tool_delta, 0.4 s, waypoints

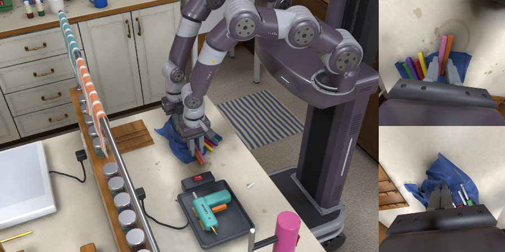R -82 967 1156, 1 100 -5, 93 1 38, 5. L -21 962 1020, 1 100 0, -93 1 -38, 21. Base. Camera 1780, -3 64 77, 100 4 0

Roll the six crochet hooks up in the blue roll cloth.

R501502504500500499504 L501501500500500500479 B500500500
